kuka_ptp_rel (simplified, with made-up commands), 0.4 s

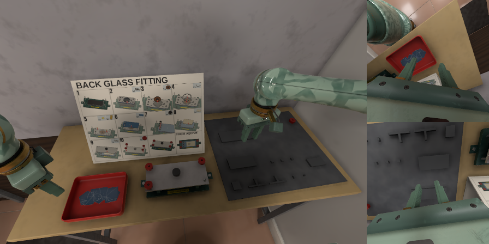R joints 90 56 -96 106 116 -99 71, 449 -279 99, -8 0 -100, -17 99 2, 33. L joints 47 73 -46 133 116 -117 49, 346 317 128, -1 0 -100, 71 71 -1, 56. Torso joints 314. Base. Head -7 49. Camera 153 -9 547, 66 -8 -75, -12 -99 0

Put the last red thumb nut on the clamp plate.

R: PTP_REL {A1 -3.06, A2 7.60, A3 5.01, A4 -12.61, A5 -0.56, A6 0.71, A7 -28.68}
R: GRIP(32.3)
L: PTP_REL {A1 0.04, A2 -0.05, A3 -0.03, A4 -0.02, A5 0.02, A6 -0.06, A7 0.05}
